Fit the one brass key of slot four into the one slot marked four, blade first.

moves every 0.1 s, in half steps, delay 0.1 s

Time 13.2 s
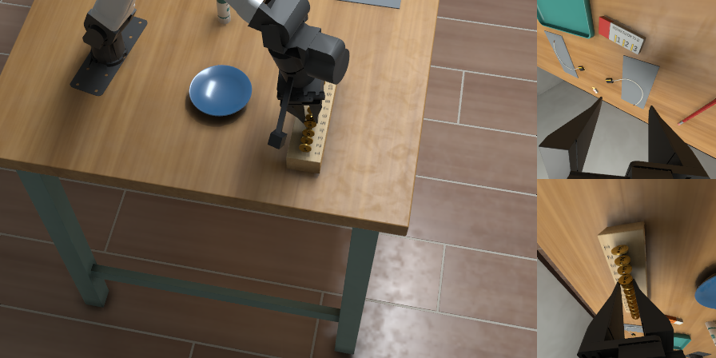C560 R512811463521596520405515527021 L544796633529582450533540585075

R502502500493498493500
hold
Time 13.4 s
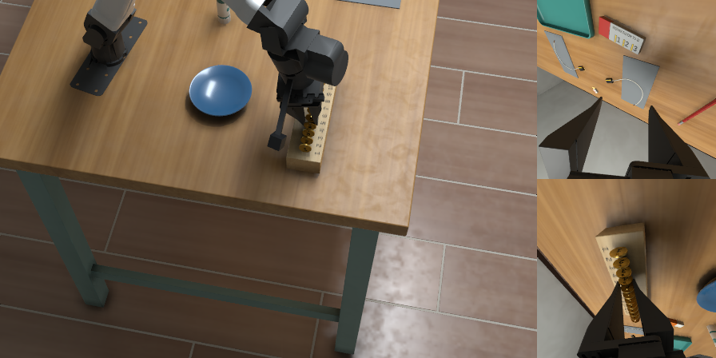C560 R512812463522596519405517527021 L544796633529582450533540585075

hold
R502502500496498498515
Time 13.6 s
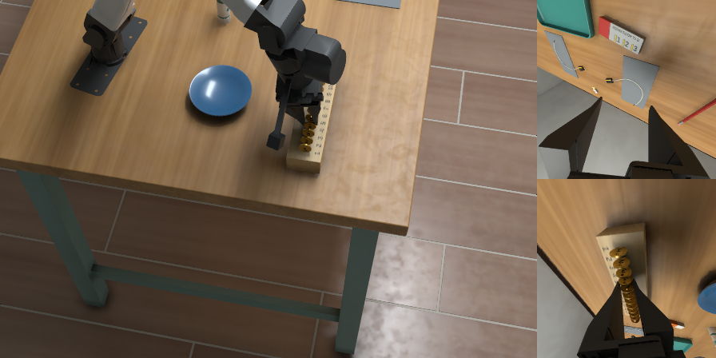C560 R512812463523595518405518527021 L544796633529582450533540585075

hold
hold
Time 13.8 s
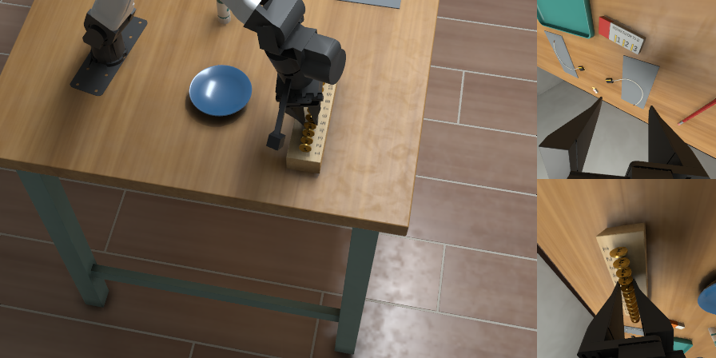C560 R512812462524595518405518527035 L544796633529582450533540585075

hold
R502484500496500496500
R506456496494506496500
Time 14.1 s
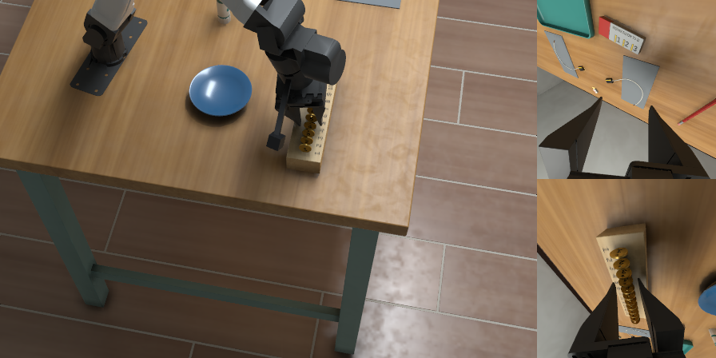C560 R512812462524595518405519527036 L544796633529582450533540585075

R503428488489512489500
R498404474482520479500
R487382467475526468500
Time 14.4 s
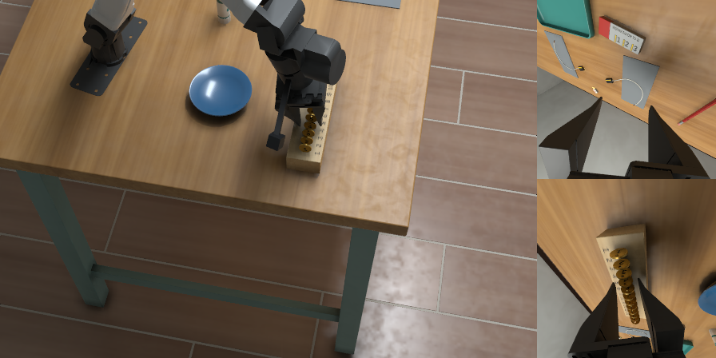C560 R512812462524596517406518528036 L544796633529582450533540585075

R467372463469532458500
R443388468468534456500
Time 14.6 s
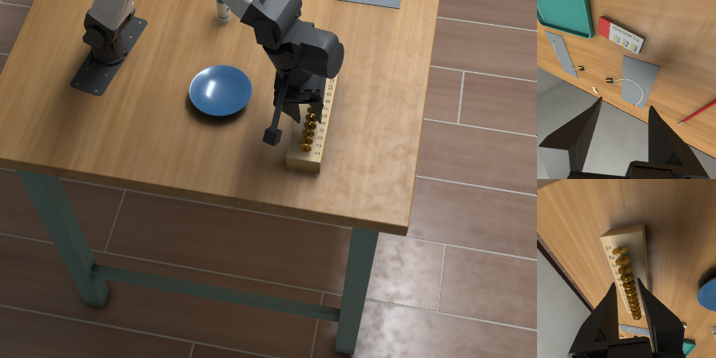C560 R512807461527595514407522530036 L544796633529582450533540585075

R414420477473534464500
R414452483480530474500
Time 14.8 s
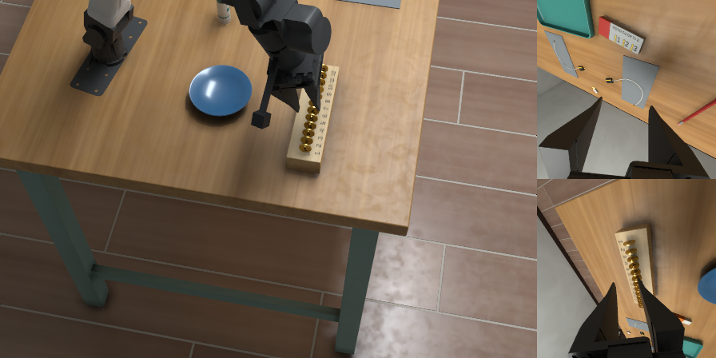C560 R510797460538592505412534533036 L544796633529582450533540585075

R439472485
R467482487491516487500
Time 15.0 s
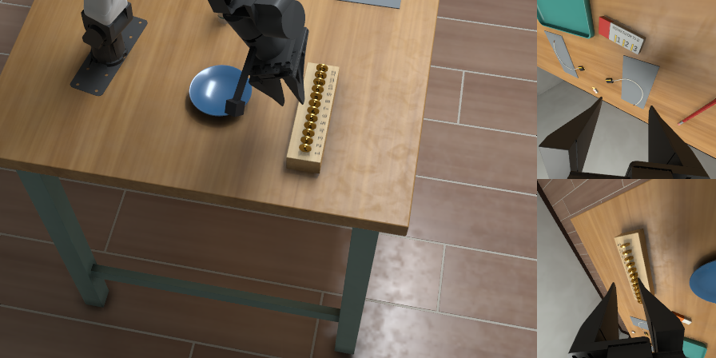C560 R501793459545589497418542538036 L544796633529582450533540585075

hold
hold
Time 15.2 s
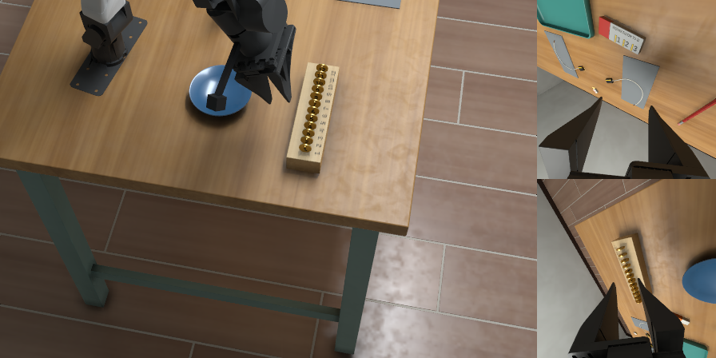C560 R499792459546588494420545539036 L544796633529582450533540585075

hold
hold
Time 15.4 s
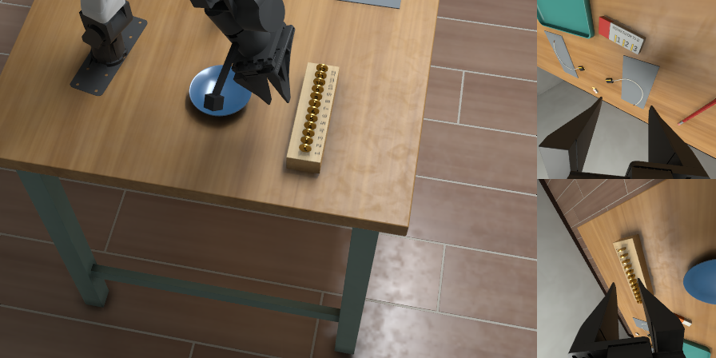C560 R499792458547588494420546540036 L544796633529582450533540585075

hold
hold
